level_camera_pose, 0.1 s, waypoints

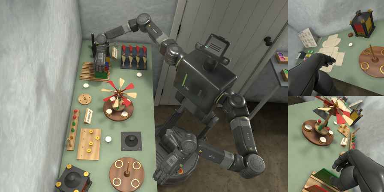R -152 1396 1191, 0 100 0, -5 0 -100, 20, tips 14 29 124, 21 64 125, 4 64 125, -12 65 121, -28 67 109. L 222 1235 433, 0 100 0, 74 0 67, 96, tips 15 12 123, 21 -106 124, 4 -106 125, -13 -107 122, -28 -104 102. Base. Camera 1521, 8 81 57, 99 -10 0
R462849548500600500495500400020t500500500i500500500m500500500r500500500l500500500 L555809358500600500574500567096t500500500i500500500m500500500r500500500l500500500 B500500500

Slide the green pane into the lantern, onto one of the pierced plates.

R462851548
